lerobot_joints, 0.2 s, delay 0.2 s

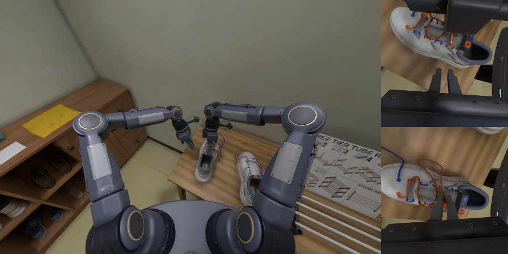R joints 13 49 41 93 -40 79 137, 429 -106 934, -30 0 -95, -95 0 30, 8. L joints 17 61 55 91 -39 66 -37, 439 -10 932, -28 -40 -87, -95 0 30, 13. Torso joints 527. Base. Head 0 49. Camera 52 0 1538, 66 0 -75, 0 -100 0
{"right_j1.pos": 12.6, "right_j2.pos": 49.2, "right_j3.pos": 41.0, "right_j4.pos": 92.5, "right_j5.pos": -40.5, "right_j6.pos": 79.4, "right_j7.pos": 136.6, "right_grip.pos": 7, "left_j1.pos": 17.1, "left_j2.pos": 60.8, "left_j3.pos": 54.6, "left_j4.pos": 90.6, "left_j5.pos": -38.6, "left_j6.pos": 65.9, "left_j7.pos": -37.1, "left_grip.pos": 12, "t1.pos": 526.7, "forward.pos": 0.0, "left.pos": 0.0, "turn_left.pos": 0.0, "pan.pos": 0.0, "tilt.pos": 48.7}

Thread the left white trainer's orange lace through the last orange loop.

{"right_j1.pos": 18.0, "right_j2.pos": 49.7, "right_j3.pos": 44.4, "right_j4.pos": 94.5, "right_j5.pos": -37.7, "right_j6.pos": 73.8, "right_j7.pos": 135.0, "right_grip.pos": 0, "left_j1.pos": 18.6, "left_j2.pos": 64.5, "left_j3.pos": 56.4, "left_j4.pos": 94.1, "left_j5.pos": -39.3, "left_j6.pos": 57.5, "left_j7.pos": -35.4, "left_grip.pos": 12, "t1.pos": 527.0, "forward.pos": -0.1, "left.pos": -0.1, "turn_left.pos": 0.0, "pan.pos": 0.0, "tilt.pos": 48.7}
